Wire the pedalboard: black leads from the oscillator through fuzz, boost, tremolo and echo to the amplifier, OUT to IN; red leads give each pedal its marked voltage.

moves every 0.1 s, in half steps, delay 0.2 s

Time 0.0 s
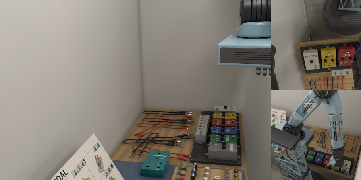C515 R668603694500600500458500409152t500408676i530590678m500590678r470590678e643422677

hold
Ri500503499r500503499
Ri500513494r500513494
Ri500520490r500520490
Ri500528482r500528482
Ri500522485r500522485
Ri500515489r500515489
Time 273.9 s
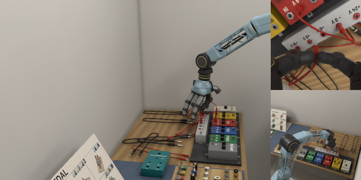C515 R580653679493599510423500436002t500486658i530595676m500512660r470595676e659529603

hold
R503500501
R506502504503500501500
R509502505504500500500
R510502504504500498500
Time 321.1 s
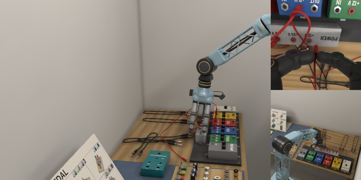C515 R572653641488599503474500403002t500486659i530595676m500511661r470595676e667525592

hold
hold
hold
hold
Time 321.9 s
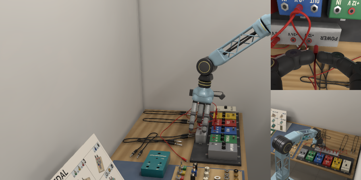C515 R572653641488599503474500403002t500486659i530595676m500511661r470595676e667525592

hold
hold
hold
hold
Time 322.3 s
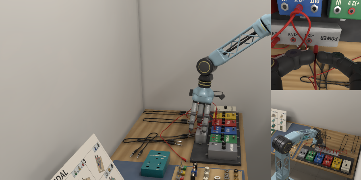C515 R572653641488599503474500403002t500486659i530595676m500511661r470595676e667525592

hold
hold
hold
R503500501
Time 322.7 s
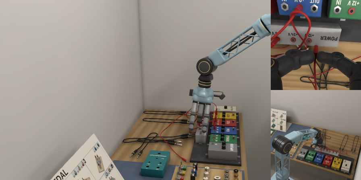C515 R572653641488599503474500403002t500486659i530595676m500511661r470595676e667525592

R504502505503500501500
R506502508504500500500
R506502508504500500500
R506502510504500500500
R506502510504500500500
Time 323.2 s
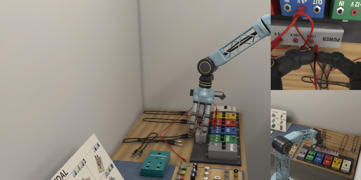C515 R573654643488599505474501403002t500486659i530595676m500511661r470595676e667525592

R506502508504500500500
R504506505504500500500
R502508504
R499510503
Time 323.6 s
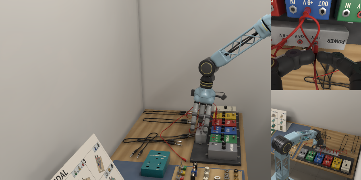C515 R574654645488599508474504403002t500486659i530595676m500511661r470595676e667525592

R496510502
R496510500
R498508501
R500508500
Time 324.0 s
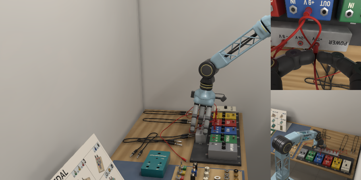C515 R574656645488599508474505404002t500486659i530595676m500511661r470595676e667525592

R500500500
hold
hold
hold
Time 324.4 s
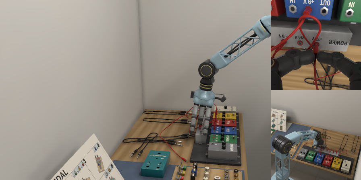C515 R573657645488599509474505404002t500486659i530595676m500511661r470595676e666525592

hold
hold
R500502500499500498500t500518488i500499500m500473481
R500506500498500496500
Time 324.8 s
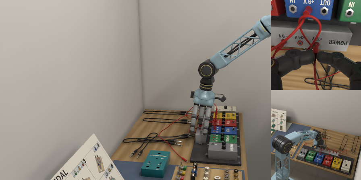C515 R573657645488599508474505404002t500486659i530595676m500511661r470595676e666525592

R500508500495500493500m500472480
R500506500494500490500
R502508499494502490500
Rt500519487
